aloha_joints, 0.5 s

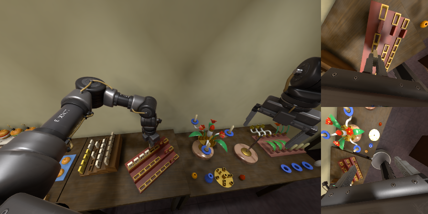R joints 143 37 -128 118 -69 34 -159, 450 -290 467, 0 0 -100, -59 -80 0, 110. L joints 92 21 -112 103 -69 -3 134, 490 158 180, 0 0 -100, -60 -80 0, 10. Torso joints 914. Camera 134 19 771, 76 17 -62, 22 -97 0
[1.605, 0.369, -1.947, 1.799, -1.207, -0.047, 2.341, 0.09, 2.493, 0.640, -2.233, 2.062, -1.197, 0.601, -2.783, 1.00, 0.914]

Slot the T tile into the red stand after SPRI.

[1.516, 0.347, -1.998, 1.717, -1.136, -0.112, 2.282, 0.00, 2.484, 0.644, -2.235, 2.070, -1.192, 0.588, -2.778, 1.00, 0.918]
